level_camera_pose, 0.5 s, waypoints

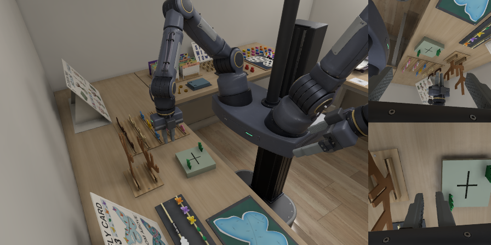R -82 584 712, 1 100 0, 89 -1 45, 18. L 310 417 486, -52 73 44, -64 0 -77, 110. Base. Camera 731, -2 58 81, 100 4 0
R479646428501600500589499545018 L578604371448573544436500423110 B500500500

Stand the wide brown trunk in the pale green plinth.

R459646417500600500587500549018 L577604371448573544436500423110
